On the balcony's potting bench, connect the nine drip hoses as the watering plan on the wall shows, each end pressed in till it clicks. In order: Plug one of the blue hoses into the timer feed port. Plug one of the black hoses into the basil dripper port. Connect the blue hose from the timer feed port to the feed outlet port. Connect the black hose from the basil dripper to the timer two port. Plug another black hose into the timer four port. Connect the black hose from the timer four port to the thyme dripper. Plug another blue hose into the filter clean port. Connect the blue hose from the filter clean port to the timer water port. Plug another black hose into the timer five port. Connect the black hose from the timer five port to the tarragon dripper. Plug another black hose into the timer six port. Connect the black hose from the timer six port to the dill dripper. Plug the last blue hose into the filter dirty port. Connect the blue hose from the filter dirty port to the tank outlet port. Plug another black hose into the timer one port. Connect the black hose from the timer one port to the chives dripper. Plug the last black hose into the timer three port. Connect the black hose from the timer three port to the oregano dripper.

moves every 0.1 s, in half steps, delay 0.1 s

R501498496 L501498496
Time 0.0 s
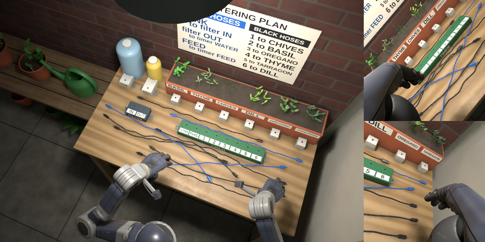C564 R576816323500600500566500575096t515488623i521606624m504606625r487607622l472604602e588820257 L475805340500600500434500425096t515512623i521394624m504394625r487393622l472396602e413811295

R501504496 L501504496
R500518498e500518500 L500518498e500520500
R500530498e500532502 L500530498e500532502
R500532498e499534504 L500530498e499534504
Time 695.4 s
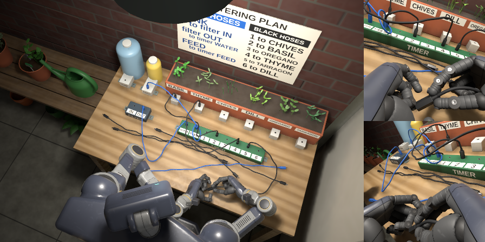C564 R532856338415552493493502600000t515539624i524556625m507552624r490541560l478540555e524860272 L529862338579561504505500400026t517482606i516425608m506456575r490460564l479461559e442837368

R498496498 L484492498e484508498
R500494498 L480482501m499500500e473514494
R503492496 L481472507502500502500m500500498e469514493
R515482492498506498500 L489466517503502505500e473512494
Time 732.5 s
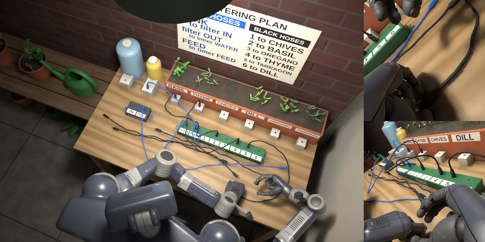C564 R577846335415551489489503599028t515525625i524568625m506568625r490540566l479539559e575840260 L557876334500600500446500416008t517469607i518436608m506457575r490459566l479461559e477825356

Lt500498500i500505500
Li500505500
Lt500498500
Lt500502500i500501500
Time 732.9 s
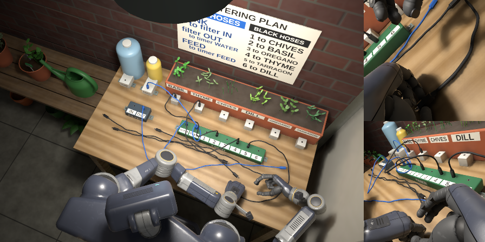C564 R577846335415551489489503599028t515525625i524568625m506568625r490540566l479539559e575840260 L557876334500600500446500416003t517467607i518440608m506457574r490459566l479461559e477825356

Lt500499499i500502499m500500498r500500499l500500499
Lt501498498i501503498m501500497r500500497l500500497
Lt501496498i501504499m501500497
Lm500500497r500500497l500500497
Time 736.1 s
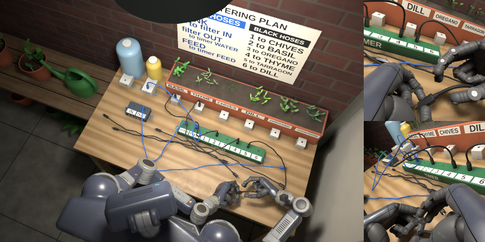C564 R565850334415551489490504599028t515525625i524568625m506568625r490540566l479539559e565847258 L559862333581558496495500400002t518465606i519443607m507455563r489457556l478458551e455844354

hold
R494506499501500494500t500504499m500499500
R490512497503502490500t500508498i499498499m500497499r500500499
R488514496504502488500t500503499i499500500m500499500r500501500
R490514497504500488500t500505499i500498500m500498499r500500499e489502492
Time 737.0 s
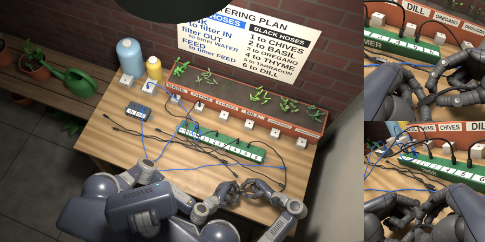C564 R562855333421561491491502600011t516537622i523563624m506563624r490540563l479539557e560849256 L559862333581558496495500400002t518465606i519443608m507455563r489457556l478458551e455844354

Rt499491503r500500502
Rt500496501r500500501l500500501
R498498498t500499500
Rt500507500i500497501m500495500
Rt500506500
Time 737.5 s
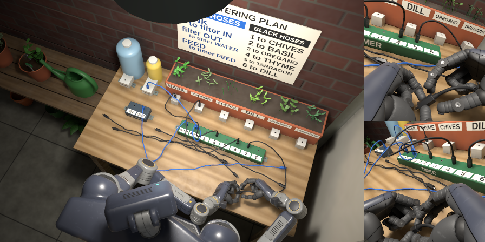C564 R562855333422562491491502600022t515528625i523565625m506565625r490540566l478539559e560849256 L559862333581558496495500400002t518465606i519443608m507455563r489457556l478458551e455844354

Rt500506500i500495500m500495500
Rt500506500i500493500m500495500
Ri500494500m500495500
Rt500501500i500494500m500495500
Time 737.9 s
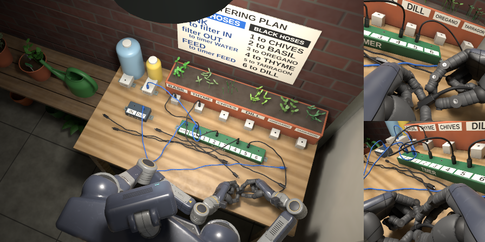C564 R562855333422562491491502600007t515536625i524558626m506558625r490540566l478539559e560849256 L559862333581558496495500400002t518465606i519443608m507455563r489457556l478458551e455844354

Ri500494499m500495500
Ri500499499m500495500
Rm500495499
Rm500494500
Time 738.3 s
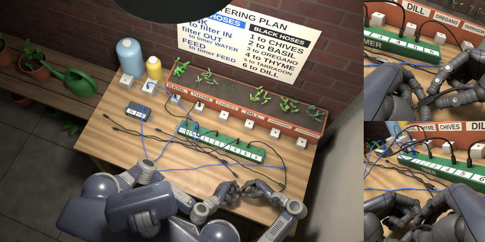C564 R562855333422562491491502600004t515535625i524554626m506553626r490540566l478539559e560849256 L559862333581558496495500400002t517465606i519443607m507455563r489457556l478458551e455844354

Rt500504499i500499500m500499499
Rt500508497i499497499m500499498r500500499l501500499
Rt500508498m500499498r500500497l501500497
hold
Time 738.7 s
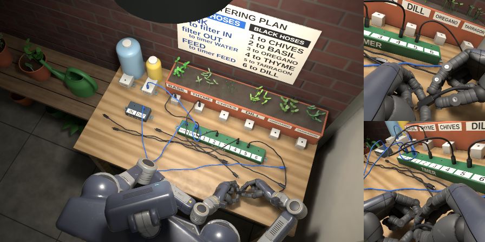C564 R562855333422562491491502600000t515537624i524555625m506550625r490540566l479539559e560849256 L559862333581558496495500400002t517465606i519443607m507455563r489457556l478458551e455844354

Rm500499500r500500497
Rr500501498l500501498
Rr500501498
Lt501495498i501505497
Lt500499499i500501499
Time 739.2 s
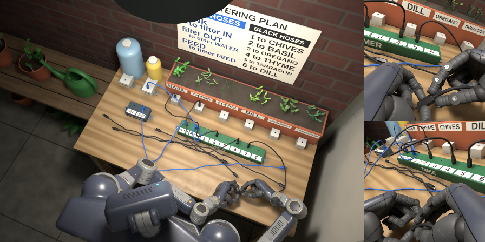C564 R562855333422562491491502600000t515538624i523555625m506550625r490541562l479540555e560849256 L559862333581558496495500400002t517465606i519443607m507455563r489457556l478458551e455844354

Lt500501500i500499500
Lt500502500i500498500
Lt500504501i500497500
Lt500505500i499495500m500500501r500500501
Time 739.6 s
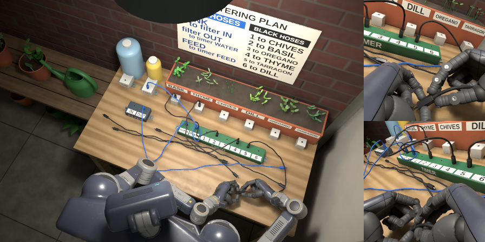C564 R562855333422562491491502600000t515538624i523555625m506550625r490541561l479540555e560849256 L559862333581558496495500400004t517467606i518441608m507455563r489457556l478458551e455844354

Lt499512501i498487500m500501505r500502504l500500503
Lt499512501i498486500m500502507r500501503l500501504
Lm500501508r500501507l501503506
Lt500504500m500500506r500501505l501502503
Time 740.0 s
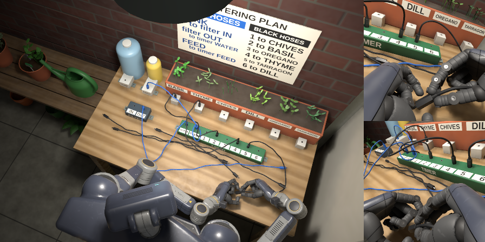C564 R562855333422562491491502600000t514539624i523555625m506549625r490541561l479540555e560849256 L559862333581558496495500400020t516478607i517429608m507456568r490459559l478458554e455844354

Lt500501499r500501505
Ll500500502
Lm500500501
hold
L496498499
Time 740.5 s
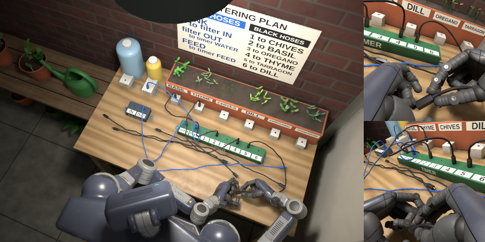C564 R562855333422562491491502600000t514539624i523555625m506549625r490541561l479540555e560849256 L559862333581558496495500400026t516481606i516425608m506456574r490460565l478460558e455844354

R496496499 L486496500
R496494497 L476492500r500500501l501501501
R498492498500502500500 L469488501
R505486495498504498500 L467482503
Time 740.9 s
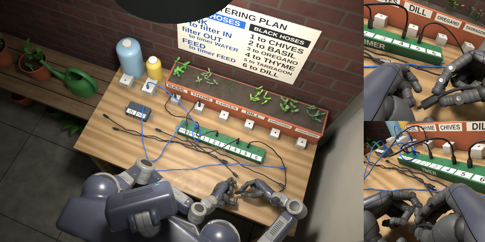C564 R562855333422561491491502600000t514539624i523555625m506549625r490541561l479540555e560849256 L556861333581558496495500400026t516481606i516425608m506456574r490460566l479461559e452845354

R514470488497512495500 L473474506502500500500e486498512
R525454482495522493500 L483466507504502501500e498490516
R534440475491528491500 L497460508504502501500e510486516
R541430472489530490500 L507458509504502503500
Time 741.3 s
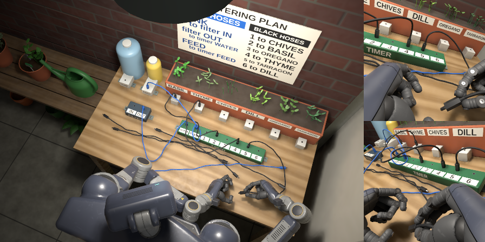C564 R567847331424564499503506600000t514539624i523555625m506549625r490541561l479540555e561848253 L551855335581558496494502400026t516481606i516425608m506456574r490460566l479461560e449845356

R541428472489532490500 L513456510506502503500
R540432476489532490500 L515456510506502503500
R541440480489532490500e534462473 L516458513506504503500
R545448487490532488500e534460473 L518460515506504501500
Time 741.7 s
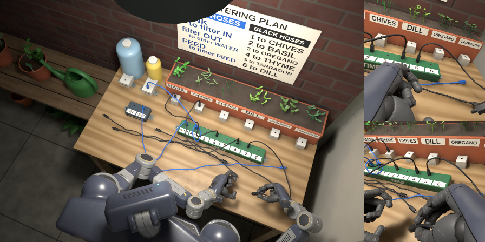C564 R577833326430571511528513595000t514539624i523555625m506549625r490541561l479540555e567842248 L554846337580560497492505400026t516481606i516425608m506456574r490460566l479461560e454841358

R545458495490532488500 L522464517508504501500
R548466501489534490500 L524468518508504503500
R549478508489534490500 L525470520510504503500e524468516
R549486513490532488500 L529472523510504503500e522466517
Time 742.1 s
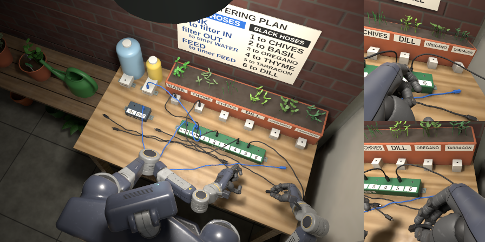C564 R589824326441578522553517583000t514539624i523555625m506549624r490541561l479540555e574834244 L560838342578562498489511401026t516481606i516425608m506456574r490460566l479461560e459836361

R548490517490532488500 L531478523509506505500
R550492520490532488500 L531484525511506506500
R551494522490532488500 L533486525512506504500
R551496524490534488500 L533490525512506504500
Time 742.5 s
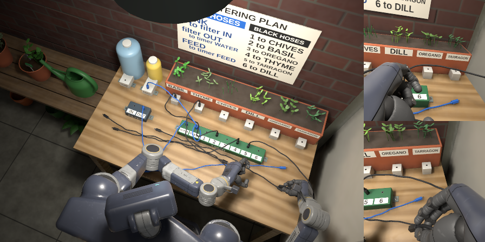C564 R601823330454584528573518566000t514539624i523555625m506549624r490541561l479540555e580827244 L567834348575566500484518403026t516481606i516425608m506456574r490460566l479461560e463829365

R551500534490534488500e533468521 L533494525512506504500
R551504548490532488500e538464532 L534496527512506504500
R549512566490532488500e541466553 L534500527511506506500
R546518580489530490500e538474567 L533500525511504506500
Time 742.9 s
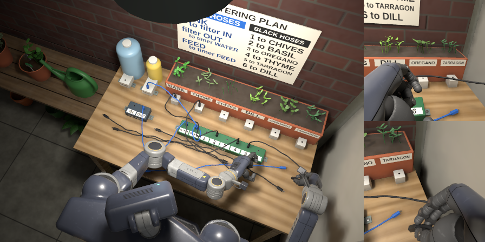C564 R614824340469590531588516544000t514539624i523555625m506549624r490541561l479540555e587821249 L575833354573569502479526406026t516481606i516425608m506456574r490460566l479461560e467825366

R541522587491528491500e535474576 L533504525512504504500
R537526589493524491500e528476579 L533506525512506504500
R535526590493522491500e522478584 L531510525512506504500
R533526590493522491500e516476592 L531512523512506504500
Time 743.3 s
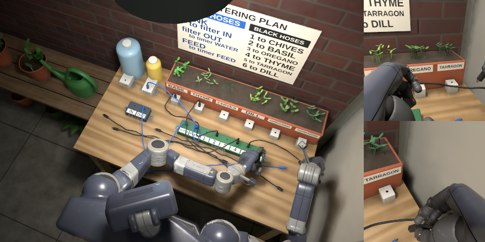C564 R624830360480593530596512525000t514539624i523555625m506549624r490541561l479540555e594814265 L583835360570571505474533409026t516481606i516425608m506456574r490460566l479461560e470821367

R533528590493522493500e510476597 L529518521509506505500
R535528590493522493500e501476601 L527522520509504505500
R533530590493522491500e492474606 L525524520510504503500
R529532585493520491500e484474605 L520526515508504501500
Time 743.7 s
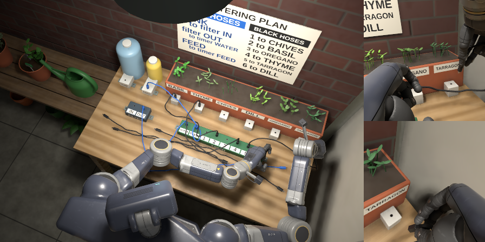C564 R632836380490596527599508508000t514539624i523555625m506549624r490541561l479540555e596809286 L590840365567574508469538413026t516481606i516425608m506456574r490460566l479461560e473818366

R524542568495516493500 L514526512506504501500
R517550547497512495500 L511524508506502501500
R509550524498508498500 L507518505504502501500
R501544506 L504512503
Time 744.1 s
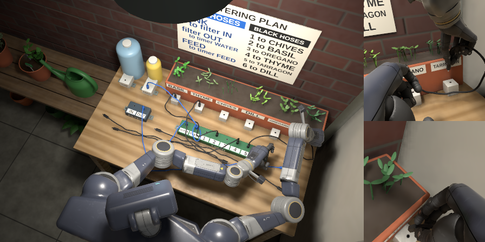C564 R638845394497597524600504497000t514539624i523555625m506549624r490541561l479540555e592806305 L594846368566574510466542416026t516481606i516425608m506456574r490460566l479461560e475818364

R496526499 L500504500502500500500
L498500500
L498498500500500500500
hold
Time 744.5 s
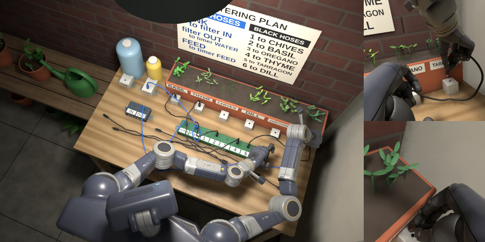C564 R638850394498597524600503496000t514539624i523555625m506549624r490541561l479540555e590808307 L595847369566574510466542416026t516481606i516425608m506456574r490460566l479461560e476819363

hold
hold
R497502491
R496508483
R495510481
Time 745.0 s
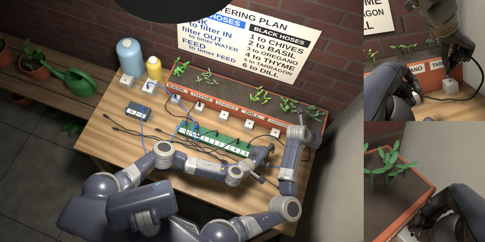C564 R638851393498597524600503496000t514539624i523555625m506549624r490541561l479540555e590808306 L595847369566574510466542416026t516481606i516425608m506456574r490460566l479461560e476819363

R495508483
hold
L496498499
hold
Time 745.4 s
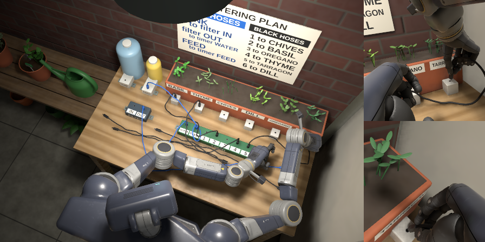C564 R638853391498597524600503496000t514539624i523555625m506549624r490541561l479540555e591811303 L595847369566574510466542416026t516481606i516425608m506456574r490460566l479461560e476819363

hold
hold
hold
R498496498
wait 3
R496500497
R496502499
R496506501
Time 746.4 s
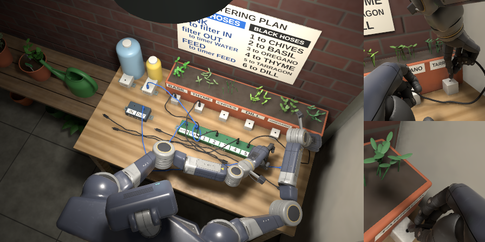C564 R638853391498597524600503496000t514539624i523555625m506549624r490541561l479540555e591811303 L595847369566574510466542416026t516481606i516425608m506456574r490460566l479461560e476819363

R496508501
hold
hold
hold
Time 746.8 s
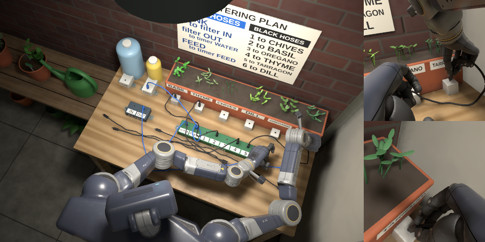C564 R637854391498597524600503496000t514539624i523555625m506549624r490541561l479540555e591811303 L595847369566574510466542416026t516481606i516425608m506456574r490460566l479461560e476819363

R498500500
R500500502
R499500504
R497502506
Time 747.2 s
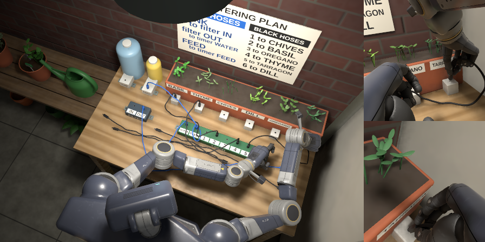C564 R638854391498597524600503496000t514539624i523555625m506549624r490541561l479540555e591811304 L595847369566574510466542416026t516481606i516425608m506456574r490460566l479461560e476819363

R497504506
R499504504
R499506504
R499506506
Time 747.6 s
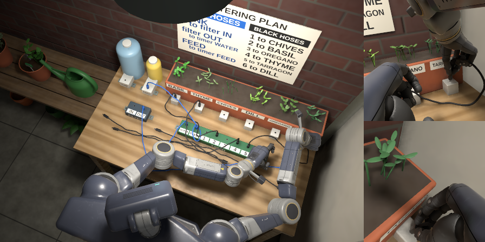C564 R638854393498597524600503496000t515539624i523555625m506548624r490541561l479540555e590810305 L595847369566574510466542416026t516481606i516425608m506456574r490460566l479461560e476819363

hold
hold
hold
hold
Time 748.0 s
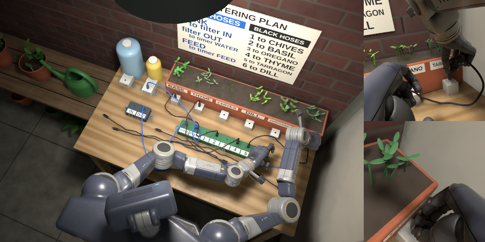C564 R638854393498597524600503496000t515539624i523555625m506548624r490541561l479540555e590810306 L595847369566574510466542416026t516481606i516425608m506456574r490460566l479461560e476819363

R498508500
R498510500
R498514500
R498518498
